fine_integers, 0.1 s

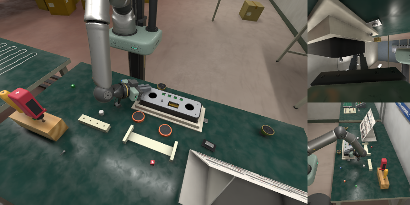R 405 311 66, -78 54 -32, -56 -83 -5, 8. Base. Camera 888 486 550, -63 -18 -76, -34 94 6
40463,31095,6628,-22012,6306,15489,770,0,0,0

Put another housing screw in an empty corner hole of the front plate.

40463,31098,6628,-22027,6315,15476,0,2,-18,-1
